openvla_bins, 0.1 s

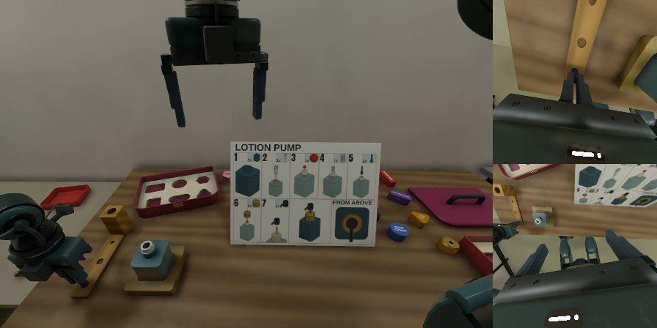R -41 -79 306, 0 82 57, 97 -15 21, 110. L -383 257 439, 1 82 57, 100 -1 -1, 6. Base. Head -15 34. Camera 510, 0 -82 -57

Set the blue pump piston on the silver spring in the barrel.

128 128 128 128 128 128 255 128 126 127 128 128 128 1 128 128 128 128 128
